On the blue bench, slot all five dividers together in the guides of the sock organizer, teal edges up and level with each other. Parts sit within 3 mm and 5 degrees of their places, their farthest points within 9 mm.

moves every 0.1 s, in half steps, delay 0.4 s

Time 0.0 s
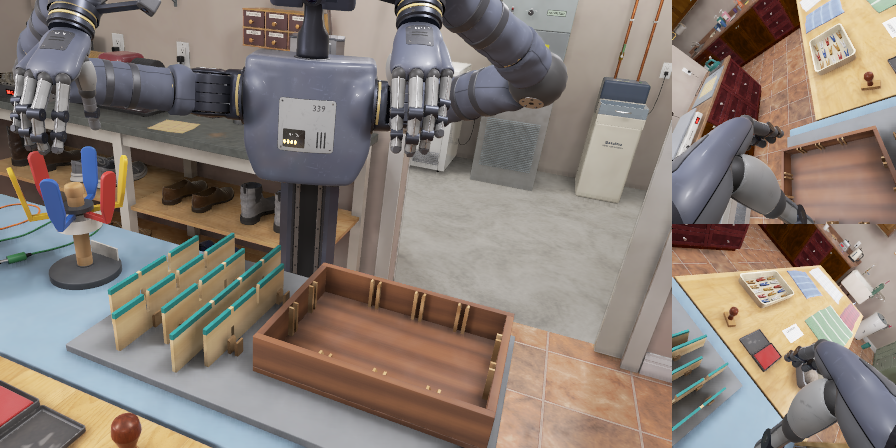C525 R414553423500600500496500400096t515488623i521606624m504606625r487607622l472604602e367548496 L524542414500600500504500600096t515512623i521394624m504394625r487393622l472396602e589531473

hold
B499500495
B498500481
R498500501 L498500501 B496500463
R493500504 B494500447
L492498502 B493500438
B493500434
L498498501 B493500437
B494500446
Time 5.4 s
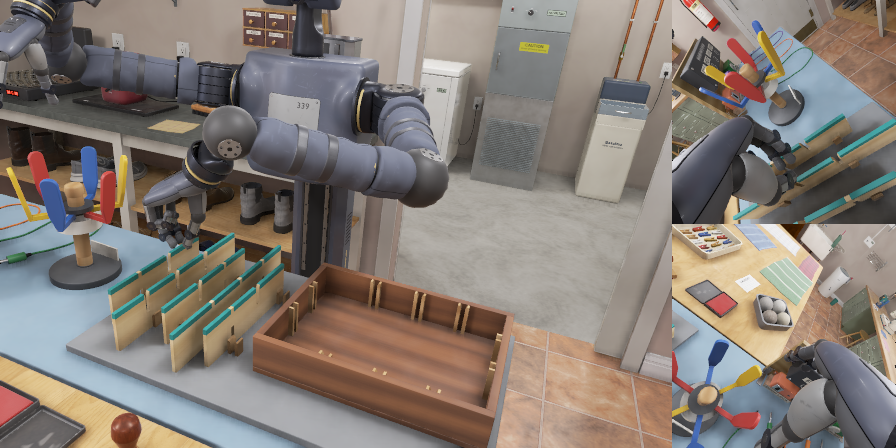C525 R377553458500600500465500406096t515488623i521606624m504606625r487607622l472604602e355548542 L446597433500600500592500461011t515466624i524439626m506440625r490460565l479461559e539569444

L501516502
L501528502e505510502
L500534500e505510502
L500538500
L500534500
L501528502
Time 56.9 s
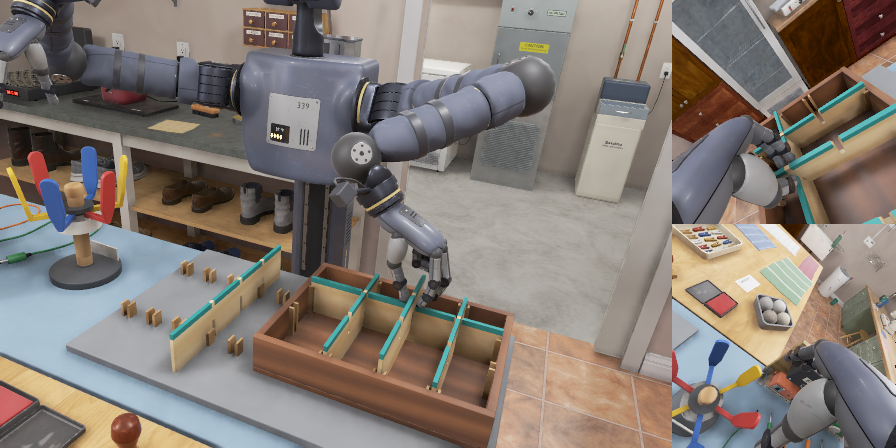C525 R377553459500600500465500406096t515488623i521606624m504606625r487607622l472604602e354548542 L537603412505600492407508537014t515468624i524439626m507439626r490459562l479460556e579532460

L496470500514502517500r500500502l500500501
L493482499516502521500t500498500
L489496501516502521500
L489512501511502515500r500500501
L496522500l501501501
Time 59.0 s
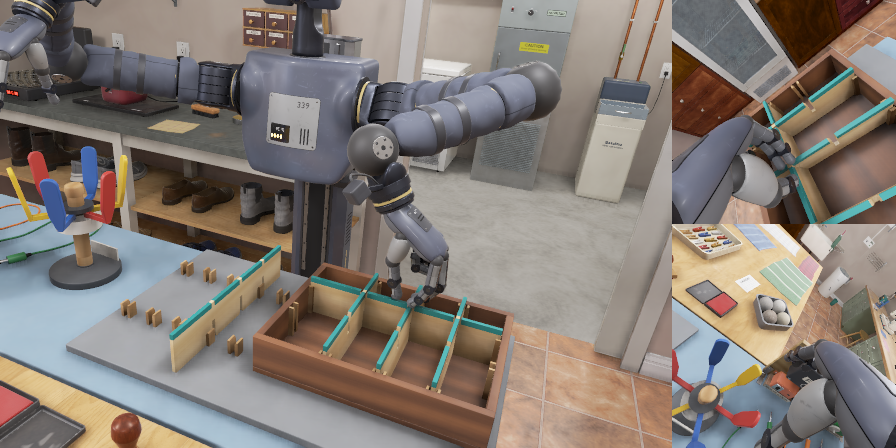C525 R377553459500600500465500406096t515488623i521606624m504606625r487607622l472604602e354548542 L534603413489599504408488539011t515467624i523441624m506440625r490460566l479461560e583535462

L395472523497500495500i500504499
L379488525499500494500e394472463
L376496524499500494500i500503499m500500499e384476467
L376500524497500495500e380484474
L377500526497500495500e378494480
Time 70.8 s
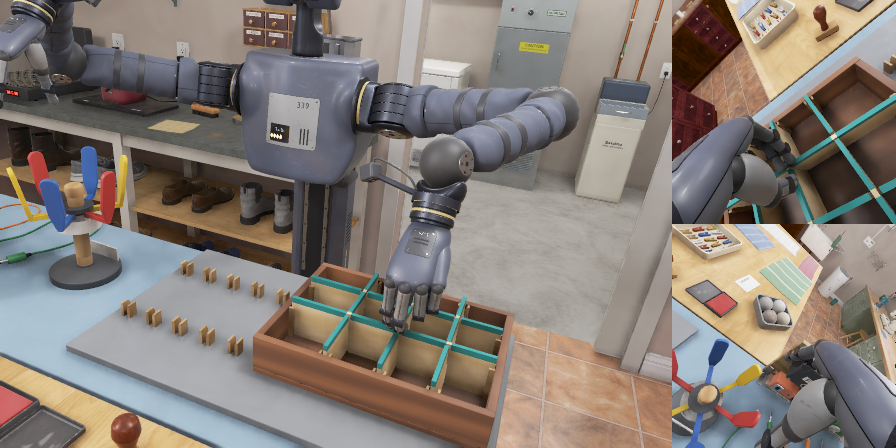C525 R377553459500600500465500406096t515488623i521606624m504606625r487607622l472604602e354548542 L530604398504599510539489592011t515467624i523440625m506441624r490460566l478461560e597545470

L507414524t500520500i500481499m499483498
L510422529t500525500i499477499m500479498
L510436526t500527500i500476500m500477499
L509456520t501525499i500478500m500476500
L505472513t500518498
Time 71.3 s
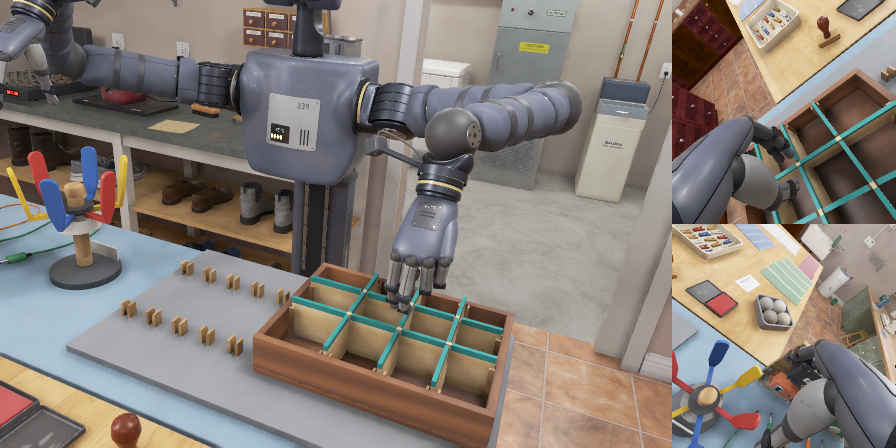C525 R377553458500600500465500406096t515488623i521606624m504606625r487607622l472604602e355548542 L532590401505599511538488591037t515478624i524427625m507425626r490460566l478461560e598541473

L501488506i500493499
Lt500503499i500497499
hold
hold
hold
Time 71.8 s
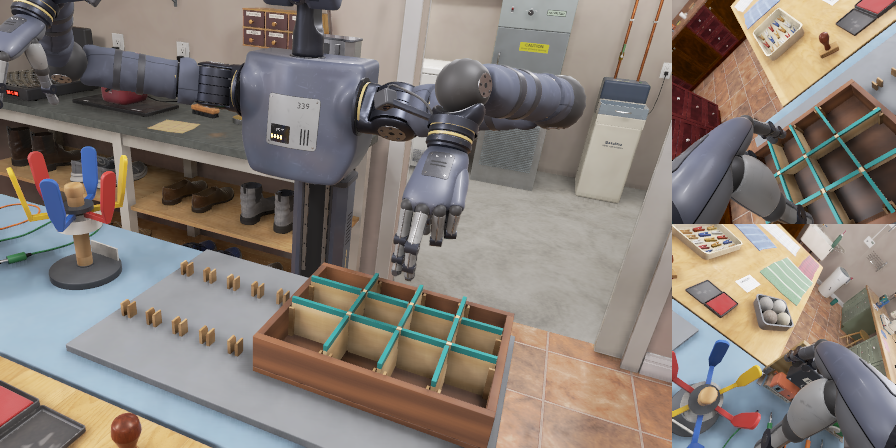C525 R377553458500600500465500406096t515488623i521606624m504606625r487607622l472604602e355548542 L534579406505599511539488591096t515511623i524397625m506394626r490460566l478461560e600540476

hold
hold
hold
hold
hold
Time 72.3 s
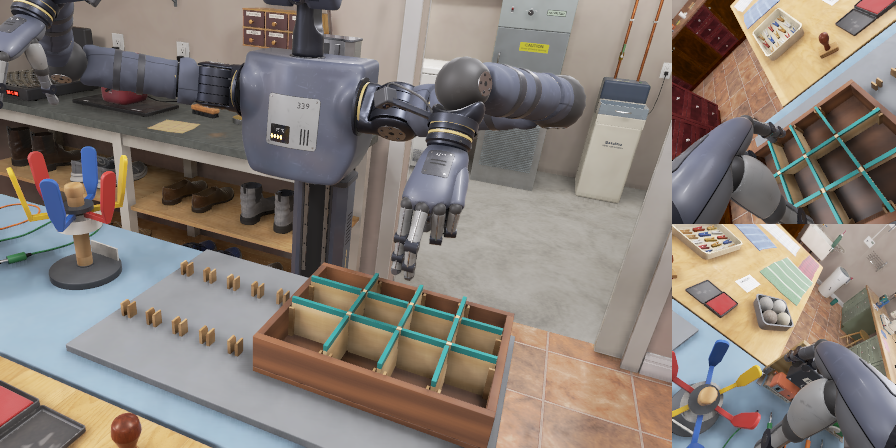C525 R377553458500600500465500406096t515488623i521606624m504606625r487607622l472604602e355548542 L534579406505599511539488591096t515512623i524396625m506394626r490460566l478461560e600540475

hold
hold
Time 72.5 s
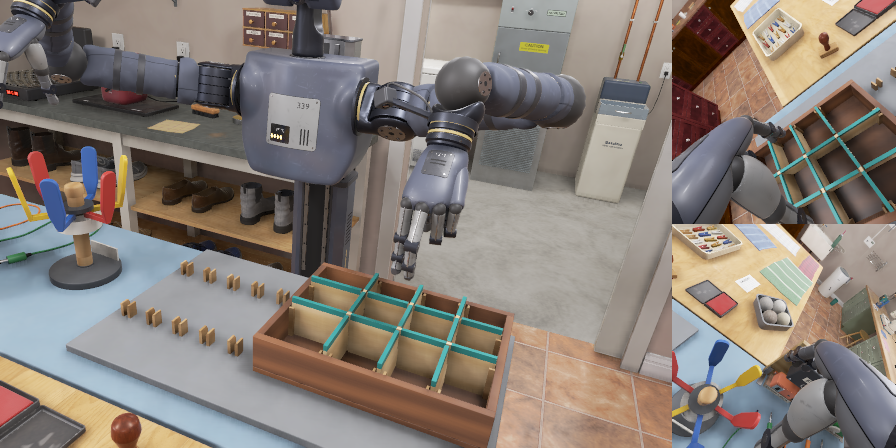C525 R377553458500600500465500406096t515488623i521606624m504606625r487607622l472604602e355548542 L533579406505599511539488591096t515512623i524396625m506394626r490460566l478461560e600540475

hold
hold
hold
hold
hold
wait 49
done
